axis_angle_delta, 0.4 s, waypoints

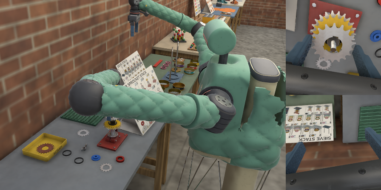R 609 -590 1261, 0 0 -100, 0 100 0, 110. L 568 57 986, 0 0 -100, 17 99 0, 76. Base. Camera 188 1299 1738, 16 -88 -44, -98 -20 4

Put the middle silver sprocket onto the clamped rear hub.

right position: 0.0 -0.1 -0.1; rotation: -0.40 0.92 0.03 0.1
left position: 0.1 0.0 -1.9; rotation: -0.41 -0.91 -0.02 0.1; gripper: 6.7
base: 0.0 0.0 0.0
